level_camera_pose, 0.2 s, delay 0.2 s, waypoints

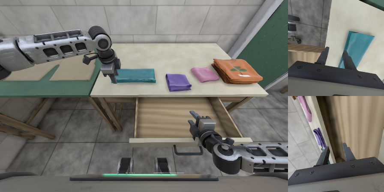R 236 439 209, -1 52 85, 1 85 -52, 42. L -153 345 396, 0 99 17, 0 -17 99, 44. Base. Head 0 52. Camera 1238, 0 79 62, 100 0 0
R559610302499552585501585448042 L462586349500599517500483599044 B500500500 E500500

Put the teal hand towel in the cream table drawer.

R547604321500566575501575434042 L462587353500599516500484599044 E499500
